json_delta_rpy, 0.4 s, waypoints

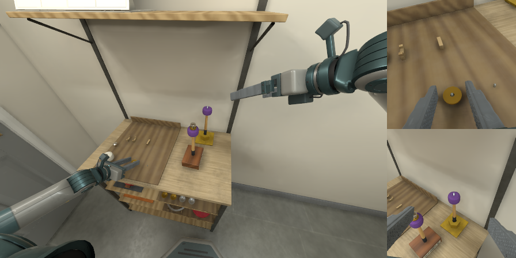R 538 -137 1302, 67 45 -59, 47 -87 -14, 128. L 503 394 876, 76 -21 -61, -27 -96 0, 48. Base. Camera 136 10 1512, 72 8 -69, 11 -99 0

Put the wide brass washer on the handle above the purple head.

{"right": {"position": {"x": -0.3, "y": -0.1, "z": 0.0}, "rotation": {"roll": 0.0, "pitch": -0.1, "yaw": 0.0}}, "left": {"position": {"x": 0.6, "y": -0.9, "z": -0.9}, "grip": 0.07}, "base": {"forward": 0.0, "left": -0.1, "turn_left": 0.0}}
